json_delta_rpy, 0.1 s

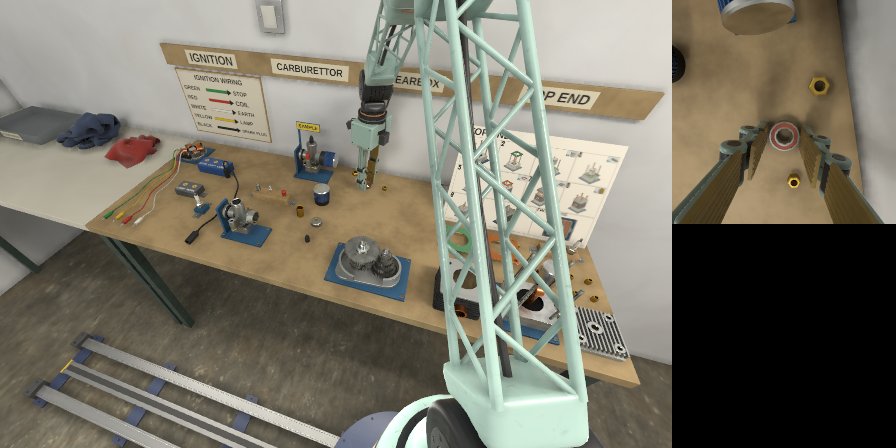R 850 -168 27, 0 0 -100, 59 -81 0, 46. Base. Camera 58 187 669, 67 -20 -71, -29 -96 0

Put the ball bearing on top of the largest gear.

{"arm": {"position": {"x": -0.5, "y": 0.2, "z": 0.0}, "grip": 0.03}}
